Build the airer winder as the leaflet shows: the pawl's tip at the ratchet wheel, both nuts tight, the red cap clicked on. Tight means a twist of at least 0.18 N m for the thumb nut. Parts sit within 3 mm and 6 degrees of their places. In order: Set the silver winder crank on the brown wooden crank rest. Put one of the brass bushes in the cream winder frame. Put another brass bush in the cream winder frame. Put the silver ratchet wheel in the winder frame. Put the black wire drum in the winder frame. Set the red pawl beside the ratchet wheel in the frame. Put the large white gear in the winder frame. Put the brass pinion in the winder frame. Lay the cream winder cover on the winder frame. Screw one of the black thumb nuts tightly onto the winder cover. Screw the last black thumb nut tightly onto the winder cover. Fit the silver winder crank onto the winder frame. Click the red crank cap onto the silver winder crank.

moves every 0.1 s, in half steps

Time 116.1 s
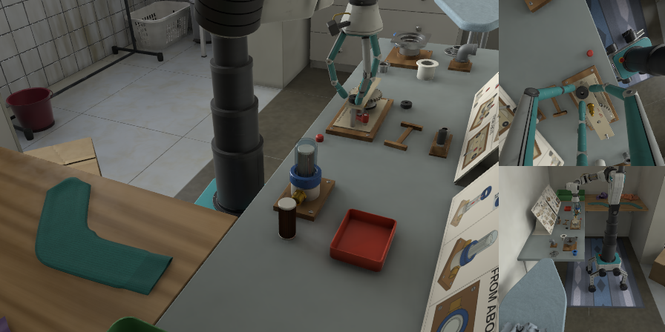C534 R551615485500600500479500598036t500476700i520513699m479513699e489540422

R500498504500350500500
R500498504500352500500e501478494
R498498504500350500500t500501500
R498498504500350500500
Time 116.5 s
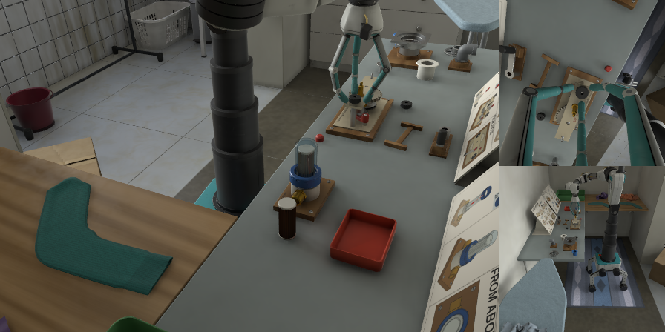C534 R551615485500600500413500550037t500475700i521512700m478512700e490537422

R498498504500350500500
R498498504500352500500
R498498504500352500500
R498498504500352500500e502480496
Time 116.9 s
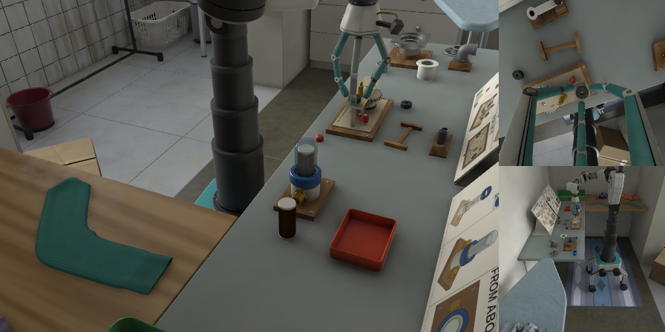C534 R551615485500600500405500470036t500475700i521512700m478512700e491535421

R498498504500350500500
R498496504500350500500
R497496503500350500500
R497498503500350500500
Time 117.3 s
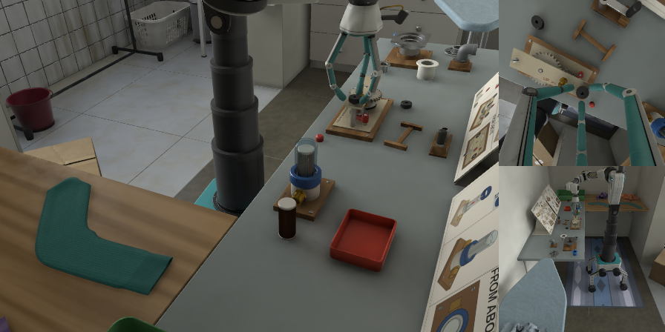C534 R551615486500600500459500409036t500475700i521512700m478512700e492532421

R497498501500352500500e496478494
R499498502500352500500
R499498502500352500500
R497498501500350500500
